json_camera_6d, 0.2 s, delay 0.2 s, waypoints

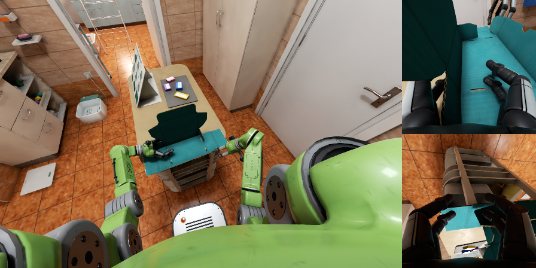R 137 96 798, -35 30 89, -83 33 -44, 56, tips 18 -36 147, 18 36 147, -18 35 147, -18 -35 147. L -190 70 804, 88 -11 47, 31 87 -38, 60, tips 18 38 147, 18 -38 146, -18 -38 147, -18 37 147. Base. Head -14 57. Camera 1607, 0 -55 -84
{"right": {"position": [0.137, 0.096, 0.798], "rotation": [0.428, 0.894, -0.135, -0.834, 0.332, -0.441], "gripper": 0.056, "thumb": [0.018, -0.036, 0.147], "index": [0.018, 0.036, 0.147], "middle": [-0.018, 0.035, 0.147], "ring": [-0.018, -0.035, 0.147]}, "left": {"position": [-0.190, 0.070, 0.804], "rotation": [0.368, -0.475, -0.799, 0.313, 0.873, -0.375], "gripper": 0.060, "thumb": [0.018, 0.038, 0.147], "index": [0.018, -0.038, 0.146], "middle": [-0.018, -0.038, 0.147], "ring": [-0.018, 0.037, 0.147]}, "base": [0.000, 0.000, 0.000], "head": [-0.245, 0.993]}

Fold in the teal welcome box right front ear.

{"right": {"position": [0.087, 0.043, 0.808], "rotation": [0.689, 0.723, 0.049, -0.613, 0.618, -0.492], "gripper": 0.056, "thumb": [0.018, -0.036, 0.147], "index": [0.018, 0.035, 0.147], "middle": [-0.018, 0.037, 0.147], "ring": [-0.018, -0.035, 0.147]}, "left": {"position": [-0.188, 0.075, 0.810], "rotation": [0.380, -0.471, -0.796, 0.312, 0.876, -0.369], "gripper": 0.045, "thumb": [0.018, 0.038, 0.147], "index": [0.018, -0.032, 0.147], "middle": [-0.018, -0.038, 0.147], "ring": [-0.018, 0.035, 0.148]}, "base": [0.000, 0.000, 0.000], "head": [-0.244, 0.993]}
